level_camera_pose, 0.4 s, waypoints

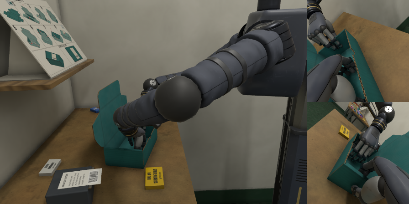R -63 445 965, -14 96 -22, -23 -25 -94, 7, tips 15 36 122, 23 58 123, 6 59 122, -10 43 56, -22 42 51. L -72 471 802, -1 100 1, -18 1 -98, 71, tips 16 -2 124, 21 -87 125, 4 -89 125, -12 -90 122, -28 -92 108. Base. Camera 487, -1 31 95, 100 4 0
R484611491486596478477475406007t500500500i500500500m500500500r500500500l500500500 L482618451499600501482501402071t500500500i500500500m500500500r500500500l500500500 B500500500

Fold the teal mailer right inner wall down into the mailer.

R484614491495598480477479405000t503505498i500498500m500495498r500500501 L482621450500600503482503402069t499497500i500498500r500499500
